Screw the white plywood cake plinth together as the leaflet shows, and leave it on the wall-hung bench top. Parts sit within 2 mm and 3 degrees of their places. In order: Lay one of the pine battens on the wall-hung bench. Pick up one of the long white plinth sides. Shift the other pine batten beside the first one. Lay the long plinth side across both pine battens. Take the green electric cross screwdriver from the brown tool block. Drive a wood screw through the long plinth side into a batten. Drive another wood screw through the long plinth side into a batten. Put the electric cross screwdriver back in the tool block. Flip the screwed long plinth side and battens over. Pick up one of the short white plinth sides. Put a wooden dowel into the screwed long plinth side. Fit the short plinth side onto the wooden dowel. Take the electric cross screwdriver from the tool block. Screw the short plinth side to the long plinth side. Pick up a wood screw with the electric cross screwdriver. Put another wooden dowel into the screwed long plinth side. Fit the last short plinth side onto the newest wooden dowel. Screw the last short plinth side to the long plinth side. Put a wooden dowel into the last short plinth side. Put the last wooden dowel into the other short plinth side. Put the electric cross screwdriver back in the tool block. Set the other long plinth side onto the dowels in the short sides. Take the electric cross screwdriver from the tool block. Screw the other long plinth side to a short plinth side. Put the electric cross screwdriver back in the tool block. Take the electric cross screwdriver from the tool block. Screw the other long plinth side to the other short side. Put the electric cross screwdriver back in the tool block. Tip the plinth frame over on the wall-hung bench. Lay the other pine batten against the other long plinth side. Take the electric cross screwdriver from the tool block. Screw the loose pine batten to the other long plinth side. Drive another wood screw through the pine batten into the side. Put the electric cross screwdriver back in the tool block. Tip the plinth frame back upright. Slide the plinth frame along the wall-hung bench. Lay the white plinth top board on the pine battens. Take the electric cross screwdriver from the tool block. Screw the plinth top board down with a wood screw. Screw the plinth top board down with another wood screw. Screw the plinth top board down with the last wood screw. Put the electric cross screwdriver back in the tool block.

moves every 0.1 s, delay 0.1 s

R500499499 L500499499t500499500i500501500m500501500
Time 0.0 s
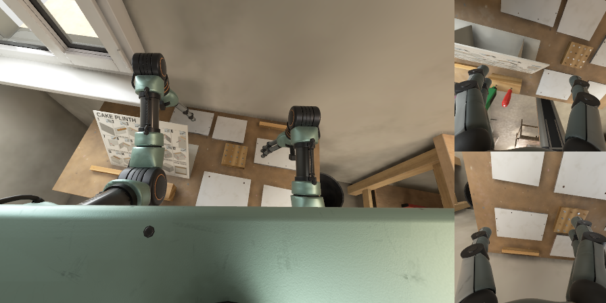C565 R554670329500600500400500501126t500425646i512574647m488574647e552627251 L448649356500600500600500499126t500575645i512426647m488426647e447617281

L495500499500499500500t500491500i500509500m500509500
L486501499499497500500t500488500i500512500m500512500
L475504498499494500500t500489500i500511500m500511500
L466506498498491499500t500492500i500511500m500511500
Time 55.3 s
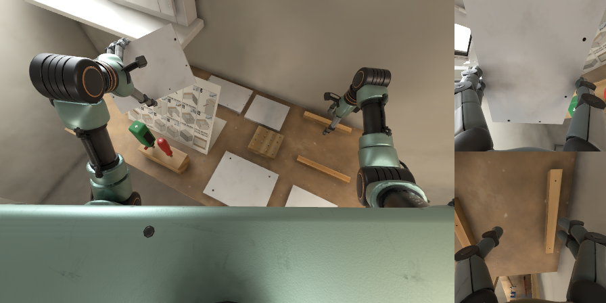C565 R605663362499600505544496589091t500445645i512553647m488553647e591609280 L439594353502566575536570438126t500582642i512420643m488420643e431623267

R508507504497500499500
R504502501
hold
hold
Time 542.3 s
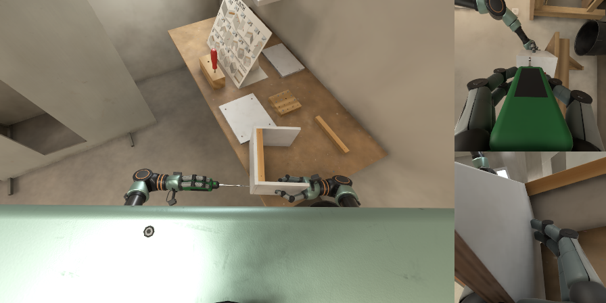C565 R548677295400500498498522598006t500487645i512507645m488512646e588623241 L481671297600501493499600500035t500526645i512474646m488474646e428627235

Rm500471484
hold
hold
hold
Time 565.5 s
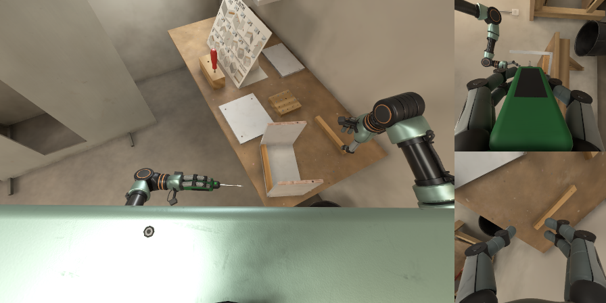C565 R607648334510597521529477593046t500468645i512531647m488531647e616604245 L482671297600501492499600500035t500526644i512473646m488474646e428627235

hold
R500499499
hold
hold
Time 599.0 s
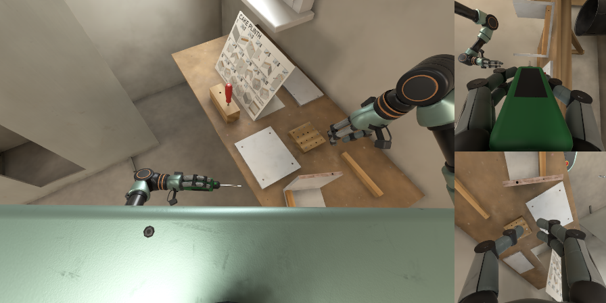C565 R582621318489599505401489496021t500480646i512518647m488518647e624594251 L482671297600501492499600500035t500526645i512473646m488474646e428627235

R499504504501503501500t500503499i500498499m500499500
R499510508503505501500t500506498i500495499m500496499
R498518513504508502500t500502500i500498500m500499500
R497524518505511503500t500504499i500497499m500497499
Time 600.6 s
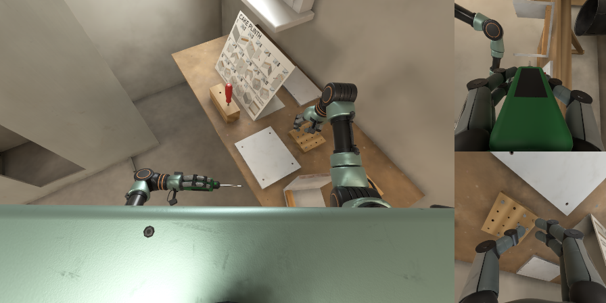C565 R578668356494599512408490538015t500483645i512516647m488515647e577620270 L482671297600501492499600500035t500526645i512473646m488474646e428627235

R498516514498498497500
R498513511498498498500
R499509508499498498500
R499505505499499499500
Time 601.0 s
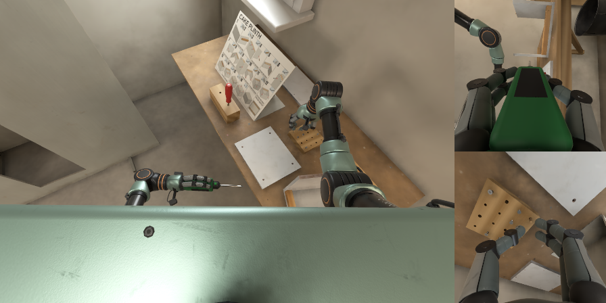C565 R577676363498600507406495535015t500483645i512516647m488515647e572616280 L482671296600501492499600500035t500526645i512473646m488474646e428627235

hold
hold
hold
hold
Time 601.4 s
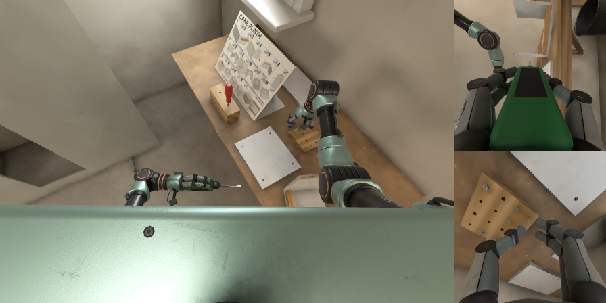C565 R577677364498600507406496534015t500483645i512516647m488515647e572615281 L482671296600501492499600500035t500526645i512473646m488474646e428627235

hold
hold
hold
R501498500
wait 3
R500501499
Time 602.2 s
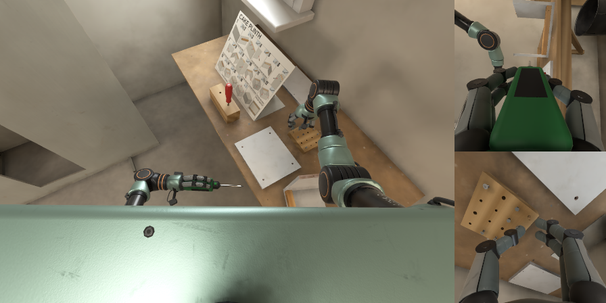C565 R577677365498600507406496534015t500483645i512516647m488515647e572615281 L482671296600501492499600500035t500526645i512473646m488474646e428627235

R500504499
R500506500
R500508500
R500508500
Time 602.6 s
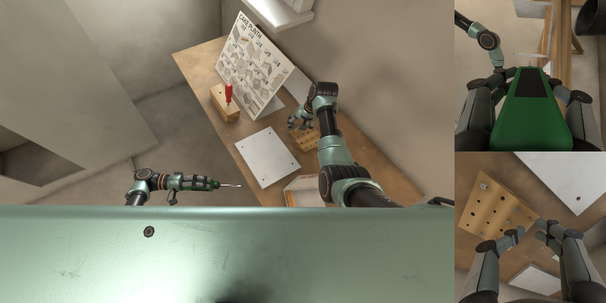C565 R577680365498600507406496534015t500483645i512516647m488515647e572615282 L482671297600501492499600500035t500526645i512473646m488474646e428627235

R500508499
R501506500
R501505499
R500503499
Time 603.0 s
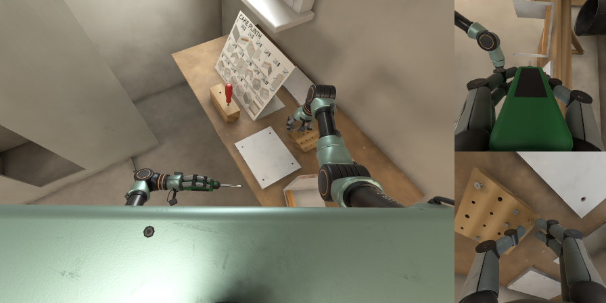C565 R578683365498600507406496534015t500483645i512516647m488515647e571614283 L482671296600501492499600500035t500526645i512473646m488474646e428627235

hold
hold
R500499499
hold
hold
R500499499
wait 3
R500500499
R500501499
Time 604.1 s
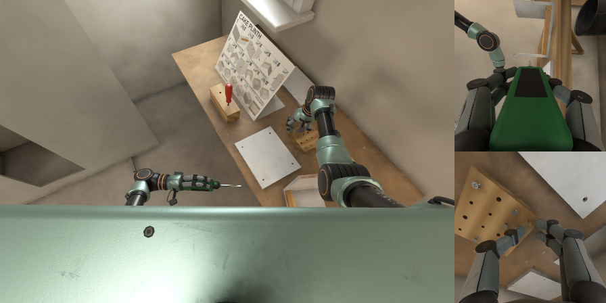C565 R578684365498600507406496534015t500483645i512516647m488515647e571614283 L482671296600501492499600500035t500526645i512473646m488474646e428627235

R499501499
hold
R500500498
hold
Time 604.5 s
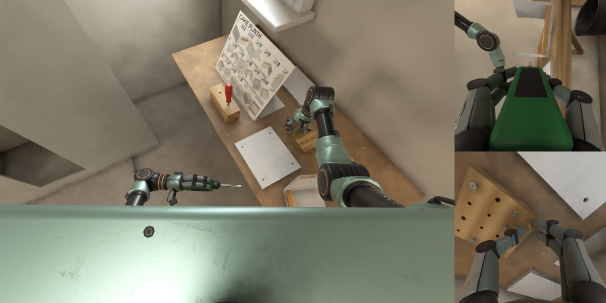C565 R577685365498600507406496534015t500483645i512516647m488515647e571614283 L482671296600501492499600500035t500526645i512473646m488474646e428627235

R500500499
hold
hold
hold
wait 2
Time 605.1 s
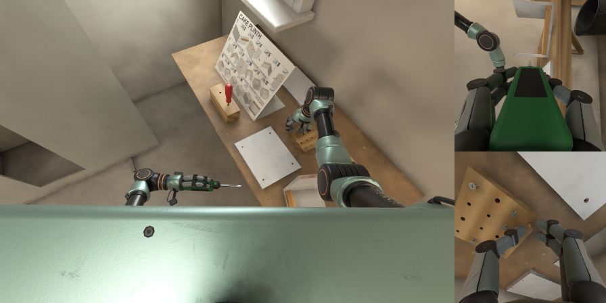C565 R577685365498600507406496534015t500483645i512516647m488515647e571614283 L482671296600501492499600500035t500526645i512473646m488474646e428627235

Rt500504501i500494500m500494500
hold
Rt500505500i500494500m500494500
Rt500506500i500494500m500494500
Rt500506500i500494500m500494500
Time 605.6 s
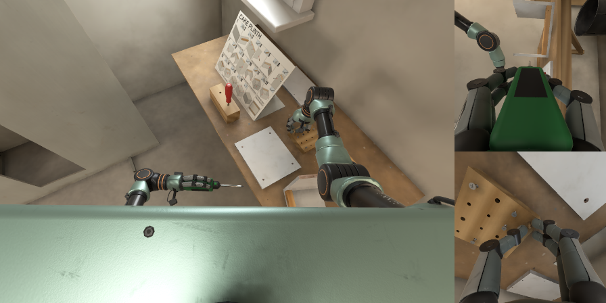C565 R577685365498600507406496534005t500488646i512510647m488510647e571614283 L482671296600501492499600500035t500526645i512473646m488474646e428627235

Rt500505500
Rt500502499i500498499m500498499
Rt500504497i500495497m500497498
hold
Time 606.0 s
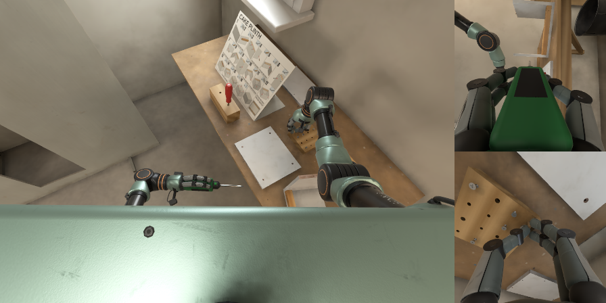C565 R577685365498600507406496534000t500491646i512507647m488504646e571614283 L482671296600501492499600500035t500526645i512473646m488474646e428627235

Rt500506498i500494498m500497499
hold
Rt500505499
Ri500493497
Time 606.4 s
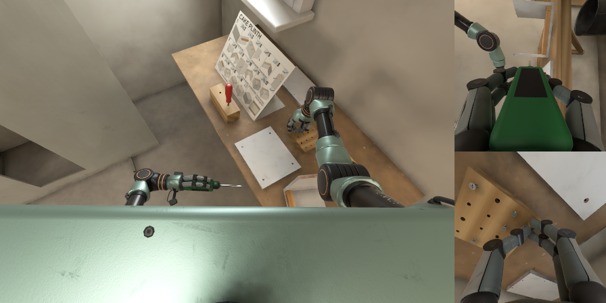C565 R577685365498600507406496534000t500493645i512507647m488503646e571614283 L482671296600501492499600500035t500526645i512473646m488474646e428627235

hold
hold
R500497499
R500494499
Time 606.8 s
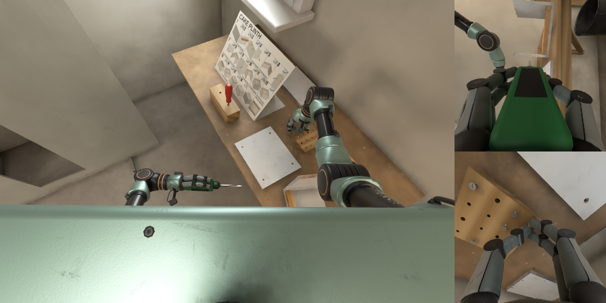C565 R577685365498600507406496534000t500492646i512507647m488503646e571614283 L482671296600501492499600500035t500526645i512473646m488474646e428627235

R500491499
R500488499
R500486499
R500485499
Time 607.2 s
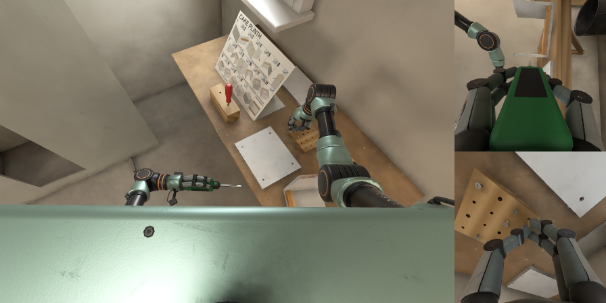C565 R577681365498600507406496534000t500492646i512507647m488503646e571615282 L482671296600501492499600500035t500526645i512473646m488474646e428627235

R500486499
R500488499
R500491499
R500493499
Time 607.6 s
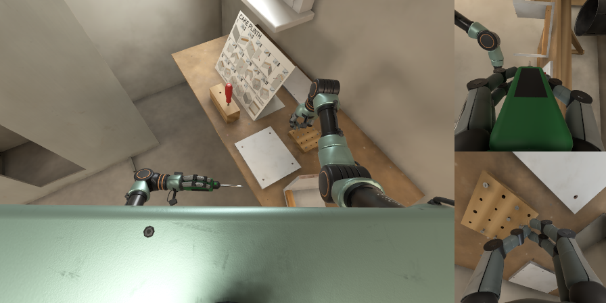C565 R577676365498600507406496534000t500492646i512507647m488503646e572615282 L482671296600501492499600500035t500526645i512473646m488474646e428627235

hold
hold
hold
R500492497500502500500
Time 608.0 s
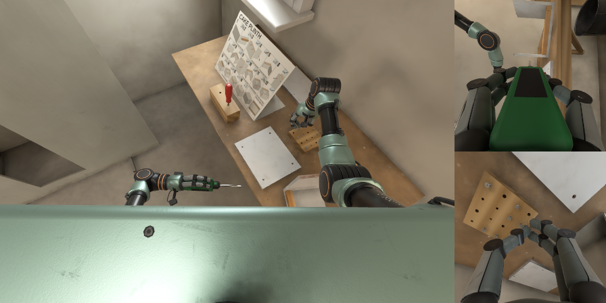C565 R577675365498600507406496534000t500492646i512507647m488503646e572615282 L482671296600501492499600500035t500526645i512473646m488474646e428627235

R501485496501505500500
R502476493502509500500
R503471492502511500500
R503472492501511500500
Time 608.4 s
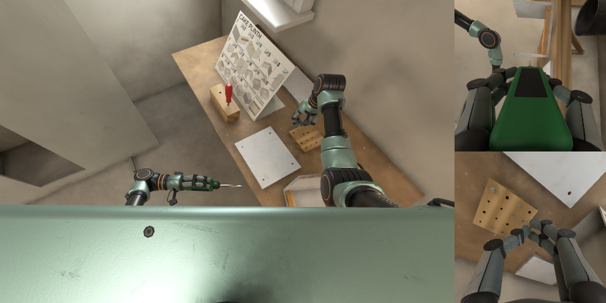C565 R578668363499600509410495543000t500492646i512507647m488503646e573616280 L482671296600501492499600500035t500526645i512473646m488474646e428627235

R502477494500509500500
R501483495500506500500
R501489497501504500500
hold
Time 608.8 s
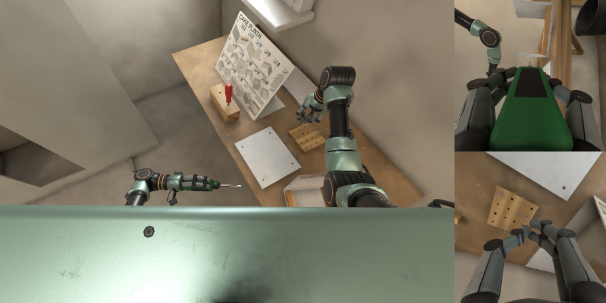C565 R579659361500600510415495553000t500492646i512507647m488503646e575617278 L482671297600501492499600500035t500526645i512473646m488474646e428627235

R500498498
hold
hold
R500498499 L500498499
R500495499e500495502 L500495499e500496501
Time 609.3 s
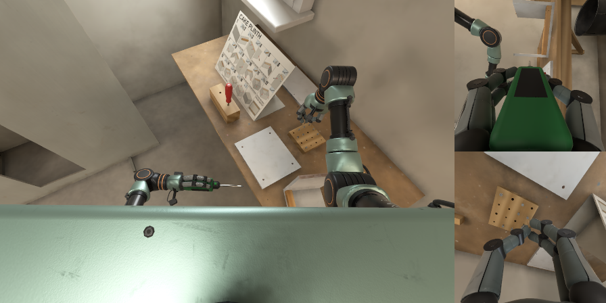C565 R579659361500599510416495554000t500492646i512507647m488503646e575617277 L482671297600501492499600500035t500526645i512473646m488474646e428627235

R500488499e500488502 L500489499e500490501
R500481499e500481502 L500481499e500482501
R500476499e500478502 L500475499e500479499
R500471499e501477503 L500471499e499478497
